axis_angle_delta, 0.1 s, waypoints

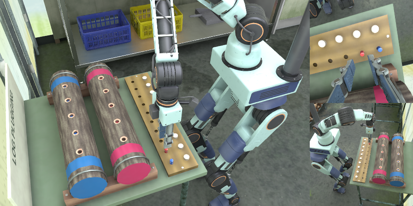R 404 171 93, 1 -1 -100, -1 100 -1, 34. Base. Camera 646 746 887, -24 -66 -71, -94 34 0

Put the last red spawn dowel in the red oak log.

position: -0.4 0.3 -2.9; rotation: 0.74 0.52 -0.42 0.7
base: -0.1 0.0 0.0
